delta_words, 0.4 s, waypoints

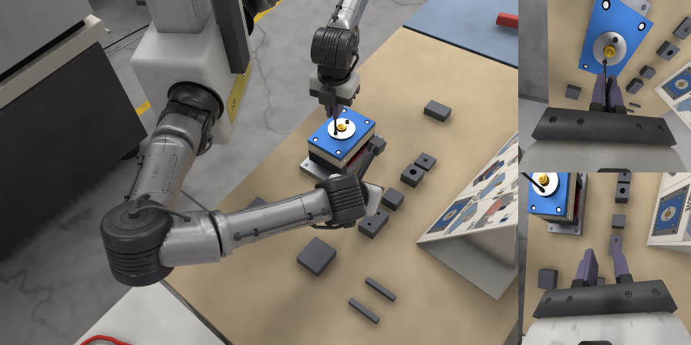R 90 788 517, 30 76 58, 89 0 -46, 26. L 57 773 732, 0 100 0, 87 0 -49, 4. Base. Camera 967, -12 80 59, 99 15 0

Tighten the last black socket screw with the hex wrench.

R right 0 L up 1 ccw 54 close 4 B500500500
